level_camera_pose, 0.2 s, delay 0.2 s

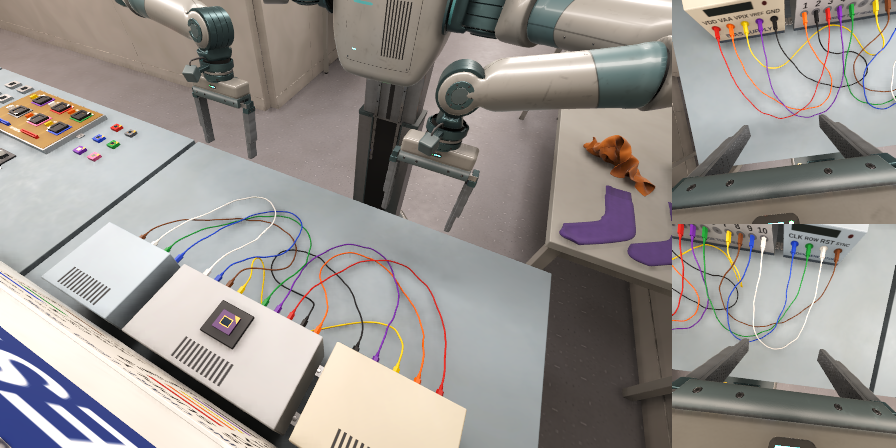R -270 493 649, -8 99 -15, -89 0 46, 128. L 177 494 422, -8 99 -15, -89 0 45, 128. Base. Camera 729, 1 78 62, 100 -1 0
R433623412492599485411500546128 L544624355492599485411500545128 B500500500

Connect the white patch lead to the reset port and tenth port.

done
